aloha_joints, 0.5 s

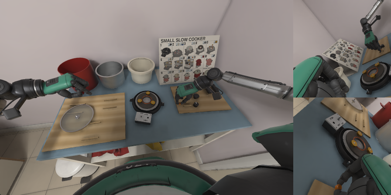R joints 54 77 -70 107 110 -54 -64, 396 -260 49, 0 -1 -100, 19 98 -1, 1, tips 15 35 124, 16 57 126, 6 44 64, -10 41 57, -22 41 52. L joints 4 48 5 114 111 -67 -58, 418 191 189, 18 -54 -82, -26 78 -57, 0, tips 21 -44 80, 18 -48 124, 6 -43 74, -10 -40 66, -22 -39 60. Torso joints 315. Base. Head -9 48. Camera 102 -13 515, 61 -10 -79, -16 -99 1
[0.073, 0.839, 0.092, 1.982, 1.934, -1.174, -1.012, 0.00, 0.021, -0.044, 0.080, 0.018, -0.048, 0.124, 0.006, -0.043, 0.074, -0.010, -0.040, 0.066, -0.022, -0.039, 0.060, 0.940, 1.341, -1.215, 1.870, 1.914, -0.946, -1.110, 0.01, 0.015, 0.035, 0.124, 0.016, 0.057, 0.126, 0.006, 0.044, 0.064, -0.010, 0.041, 0.057, -0.022, 0.041, 0.052, 0.315, 0.000, 0.000, 0.000, -0.158, 0.846]

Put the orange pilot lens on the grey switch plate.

[0.073, 0.838, 0.092, 1.981, 1.934, -1.174, -1.013, 0.00, 0.021, -0.044, 0.080, 0.017, -0.047, 0.124, 0.007, -0.043, 0.074, -0.010, -0.040, 0.066, -0.022, -0.039, 0.060, 0.971, 1.212, -1.271, 2.107, 1.594, -0.868, -0.662, 0.00, 0.016, 0.045, 0.121, 0.018, 0.046, 0.123, 0.006, 0.045, 0.063, -0.011, 0.042, 0.057, -0.022, 0.042, 0.051, 0.315, 0.000, 0.000, -0.001, -0.157, 0.846]
